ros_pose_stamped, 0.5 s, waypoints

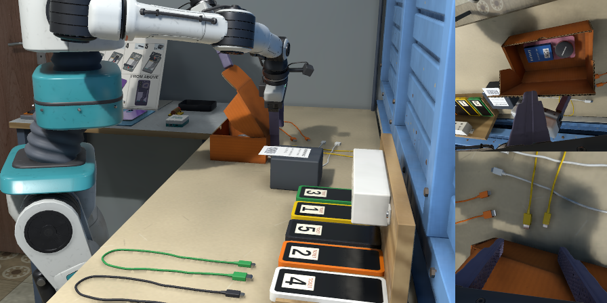R 568 101 56, 15 31 -94, -41 -85 -34, 90. L 437 157 246, 26 -47 -84, 55 79 -28, 0. Base. Camera 69 -1336 441, 23 93 -28, 97 -24 0
right_pose: {position: {x: 0.5680, y: 0.1006, z: 0.0560}, orientation: {x: -0.960, y: 0.220, z: -0.040, w: 0.170}}
right_gripper: {position: 0.0901}
left_pose: {position: {x: 0.4366, y: 0.1568, z: 0.2463}, orientation: {x: 0.253, y: 0.925, z: -0.202, w: 0.196}}
left_gripper: {position: 0.0000}
base: {forward: 0.0000, left: 0.0000, turn_left: 0.000}

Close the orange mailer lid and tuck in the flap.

right_pose: {position: {x: 0.5681, y: 0.1004, z: 0.0591}, orientation: {x: -0.960, y: 0.220, z: -0.040, w: 0.170}}
left_pose: {position: {x: 0.4225, y: 0.1645, z: 0.2116}, orientation: {x: 0.260, y: 0.898, z: -0.218, w: 0.281}}
base: {forward: 0.0000, left: -0.0001, turn_left: 0.000}
